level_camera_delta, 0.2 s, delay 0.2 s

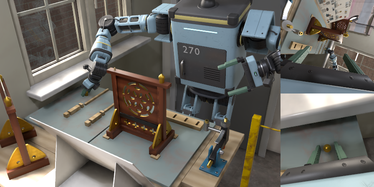R -351 789 1451, -50 82 28, 49 1 87, 44. L 310 511 989, -90 40 15, -39 -92 7, 110. Base. Camera 824, -2 49 87, 100 5 0

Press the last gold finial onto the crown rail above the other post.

R500500500500500500463 L500500500 B500500500
